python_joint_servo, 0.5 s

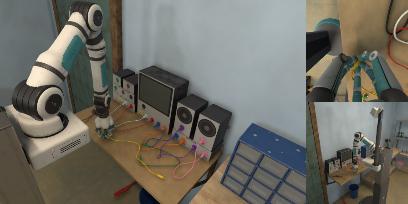R joints -22 47 132 -6 1 81, 373 126 38, 1 0 -100, 60 -80 0, 8, tips 0 -11 146, 17 -4 144, 5 11 146, -7 11 146, -11 -5 146. Torso joints 893. Base. Camera -96 -623 853, 63 55 -55, 69 -72 7
arm.servo_j([-0.380, 0.818, 2.300, -0.111, 0.013, 1.417])
arm.gripper.move(0.008)
arm.move_thumb(0.000, -0.011, 0.146)
arm.move_index(0.017, -0.004, 0.144)
arm.move_middle(0.005, 0.011, 0.146)
arm.move_ring(-0.007, 0.011, 0.146)
arm.move_little(-0.011, -0.005, 0.146)
torso.move(0.893)
base.move(0.000, 0.000, 0.000)

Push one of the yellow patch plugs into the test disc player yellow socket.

arm.servo_j([-0.596, 0.810, 2.180, -0.013, 0.152, 1.718])
arm.gripper.move(0.012)
arm.move_thumb(0.000, 0.009, 0.132)
arm.move_index(-0.008, 0.003, 0.127)
arm.move_middle(-0.011, -0.014, 0.124)
arm.move_ring(0.009, -0.013, 0.125)
arm.move_little(0.016, 0.005, 0.125)
